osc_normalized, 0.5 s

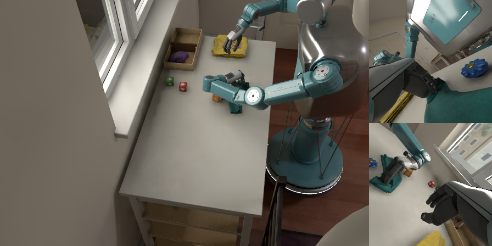R 465 -224 114, 14 11 -98, 76 63 18, 26, tips 15 26 124, 21 67 125, 4 68 126. L 406 -63 31, -46 -36 -81, 63 51 -58, 0, tips 15 -38 124, 22 -51 126, 4 -48 125. Base. Camera 496 1369 1423, 10 -63 -77, -99 -9 -6

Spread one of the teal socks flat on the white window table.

[0.000, 0.000, 0.000, 0.000, 0.000, 0.000, 0.45, 0.000, 0.000, 0.000, 0.000, 0.000, 0.000, 0.000, 0.000, 0.000, 0.053, 0.037, 0.020, 0.107, -0.150, -0.001, -0.17, -0.032, 0.405, 0.127, 0.020, -0.370, 0.090, -0.006, -0.277, 0.045, 0.000, 0.000, 0.000]
